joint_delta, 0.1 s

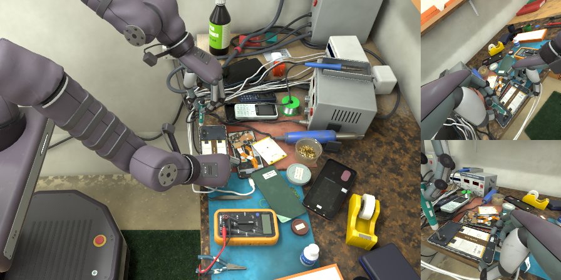R joints -42 49 -32 116 -33 -27 65, 637 16 796, 5 50 -86, 100 0 7, 41, tips 13 3 134, 15 82 135, 7 35 80, -9 32 70, -22 32 62. L joints -31 23 -19 109 -12 18 2, 609 115 916, -3 -6 -100, -94 34 1, 3, tips 15 -33 139, 24 -49 140, 6 -53 140, -9 -29 61, -22 -33 54. Torso joints 423. Camera 605 -506 1549, 3 63 -78, 100 -4 1

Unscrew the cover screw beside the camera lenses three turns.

R501501501499499501501499t499500500i500499500m500500500r500500499l500500500 L708507709416632610170497t501492498i499503499m500505498r500500500l500500500
